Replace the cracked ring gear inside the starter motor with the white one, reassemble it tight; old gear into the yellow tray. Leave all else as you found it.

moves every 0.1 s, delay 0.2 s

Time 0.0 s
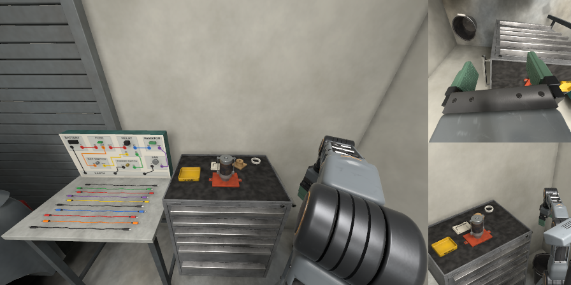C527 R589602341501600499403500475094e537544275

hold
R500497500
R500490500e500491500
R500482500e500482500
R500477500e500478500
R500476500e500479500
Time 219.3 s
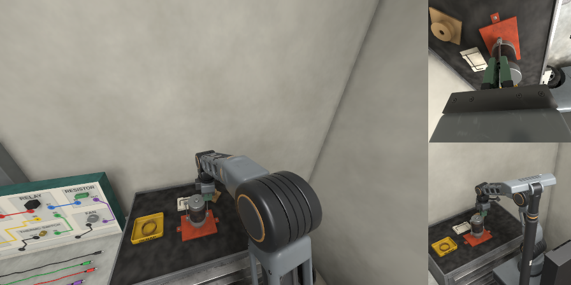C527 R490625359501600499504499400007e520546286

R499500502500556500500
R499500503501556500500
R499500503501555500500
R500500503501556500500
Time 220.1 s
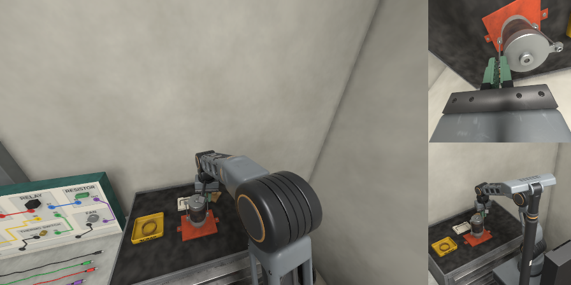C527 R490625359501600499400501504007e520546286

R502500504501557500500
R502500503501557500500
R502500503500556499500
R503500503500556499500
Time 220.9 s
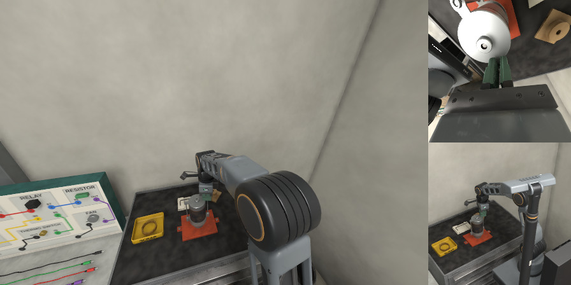C527 R490625359500600499513501599007e520546286

R503500501500552499510
R502500501500534499506
R502500501500515499500
hold
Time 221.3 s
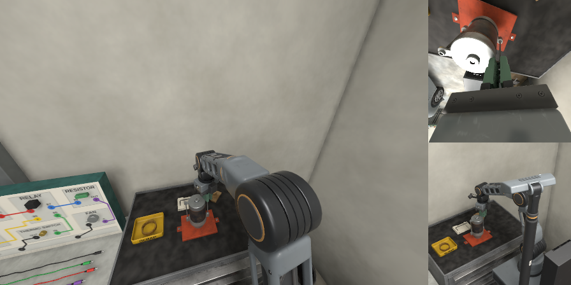C527 R490625359500600500578500562007e520546286

hold
hold
R500500500500500500500
hold
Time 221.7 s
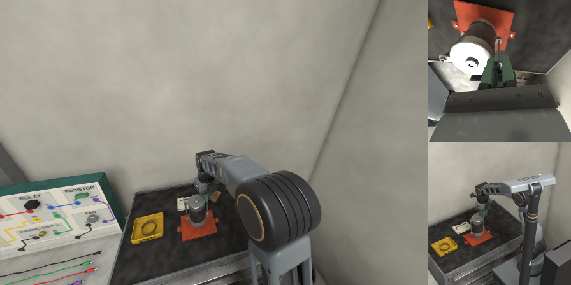C527 R490625360501600499582500557013e520546286

hold
R500500500500477500500
R500500500500454500500
R500500500500444500500
R500500500500443501500
R500500500500444501500
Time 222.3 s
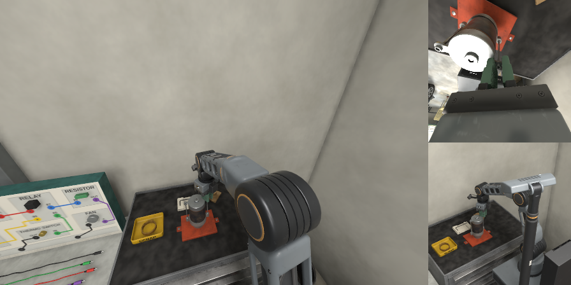C527 R490625360501600499560500580013e520546286

R500500500500445500500
R500500500500444500500
R500500500500443500500
R500500500500444501500
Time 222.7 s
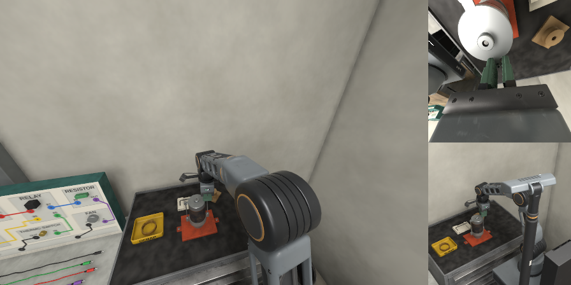C527 R490625360501600500481501598013e520546286

R500500500500445501500
R500500500500444500500
R500500500500443500500
R500500500500444500500
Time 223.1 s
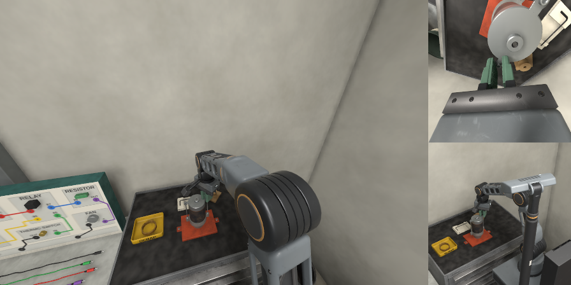C527 R490625360500600500415501552013e520546286

R501500500500444500500
R500500500500444501500
R500500500500444501500
R500500500500443500500
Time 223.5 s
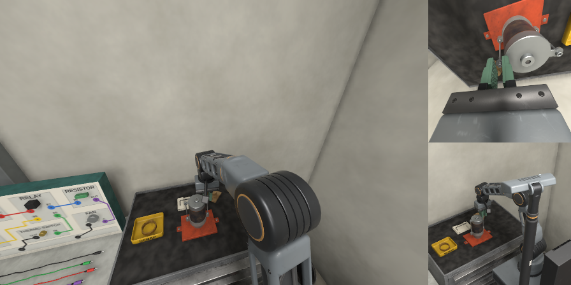C527 R490625360501600500404501472013e520546286

R500500500500443500500
R500500500500444500500
R500500500500444500500
R500499500500444500500
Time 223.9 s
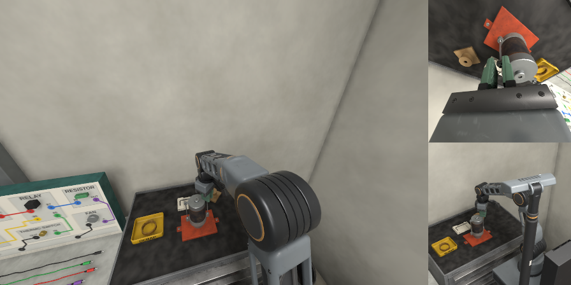C527 R490625360501600499457500410013e520546286

R500499500500443501500
R500500500500444501500
R501500500500444500500
R500500500500444500500
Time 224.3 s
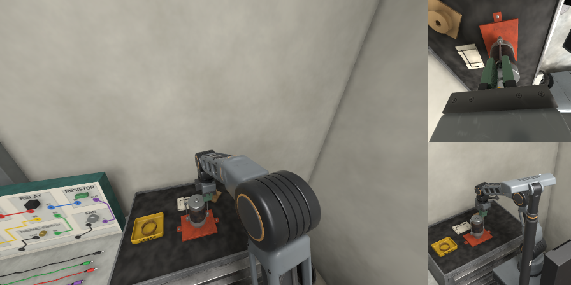C527 R490625360501600499538499407013e520546286

R500500500500444501500
R500500500500444501500
R500500500500447500487
R500500500500466500500
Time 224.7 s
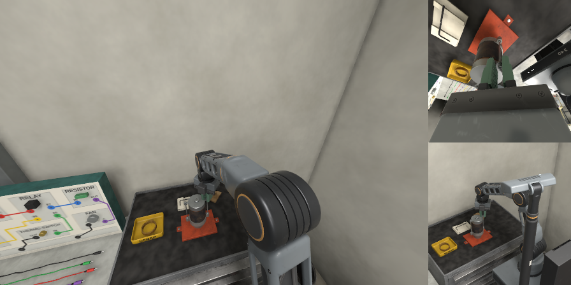C527 R490625360501600499594499465013e520546286

R500500500500485500500
R501500500500498500500
R501500500500506500500
R501500500500525500500
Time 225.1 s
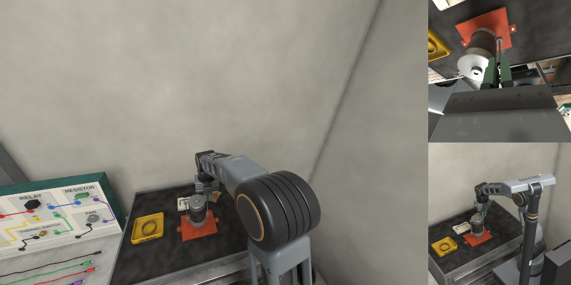C527 R490625360501600499599499517008e520546286

R501500500500545500500
R501500500500554500500
R500500500500556499500
R500500500500556499500
